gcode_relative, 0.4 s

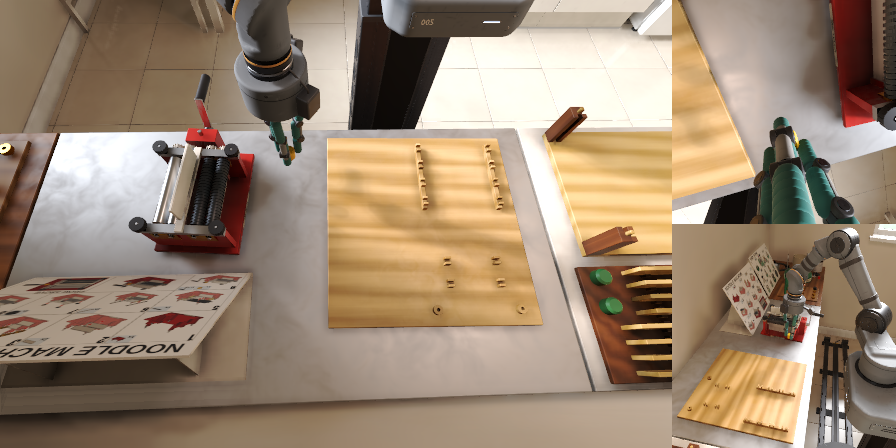R 397 -307 112, 1 0 -100, 43 -90 0, 24. Base. Camera 763 -239 632, -37 3 -93, 4 100 2

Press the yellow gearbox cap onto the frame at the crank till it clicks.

G91 G1 X-37.5 Y-82.8 Z27.2 A0.0 B0.0 C0.0 S15.7
